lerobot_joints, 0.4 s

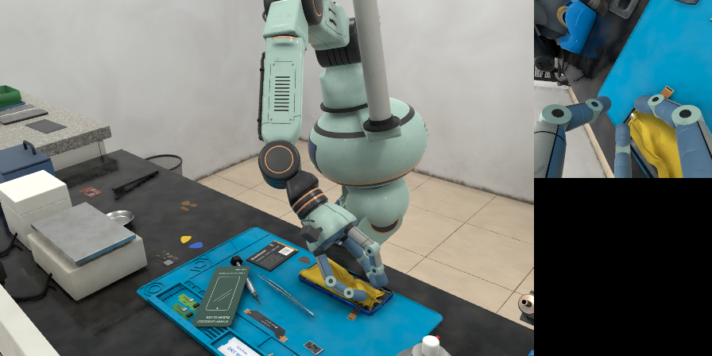R joints -72 59 80 73 38 55, 3 704 48, -55 54 -64, 46 -44 -77, 31, tips 0 -24 147, 20 12 147, -20 12 146. Torso joints 266. Camera 120 1379 557, 5 -91 -42, -100 -2 -7
{"j1.pos": -72.3, "j2.pos": 59.0, "j3.pos": 79.9, "j4.pos": 72.7, "j5.pos": 38.2, "j6.pos": 54.7, "grip.pos": 22, "thumb_x.pos": 0.0, "thumb_y.pos": -23.8, "thumb_z.pos": 147.0, "index_x.pos": 20.1, "index_y.pos": 11.7, "index_z.pos": 146.7, "middle_x.pos": -20.1, "middle_y.pos": 11.5, "middle_z.pos": 146.4, "t1.pos": 265.7}

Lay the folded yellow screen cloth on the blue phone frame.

{"j1.pos": -70.5, "j2.pos": 50.2, "j3.pos": 91.9, "j4.pos": 75.1, "j5.pos": 38.5, "j6.pos": 49.6, "grip.pos": 15, "thumb_x.pos": 0.0, "thumb_y.pos": -17.9, "thumb_z.pos": 147.0, "index_x.pos": 16.4, "index_y.pos": 8.8, "index_z.pos": 146.7, "middle_x.pos": -16.2, "middle_y.pos": 9.6, "middle_z.pos": 146.4, "t1.pos": 265.7}
